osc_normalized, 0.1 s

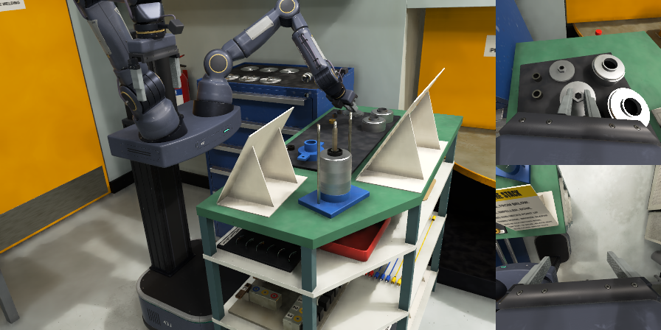R 343 -400 1218, 0 0 -100, 0 -100 0, 110. L 498 496 922, 21 70 -68, 96 -29 0, 20. Base. Camera 1067 -1106 1453, -52 75 -42, 84 54 -7

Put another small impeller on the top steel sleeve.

[0.000, 0.000, 0.000, 0.000, 0.000, 0.000, -1.00, 0.034, -0.112, 0.072, 0.013, 0.000, -0.094, 1.00, 0.000, 0.000, 0.000]
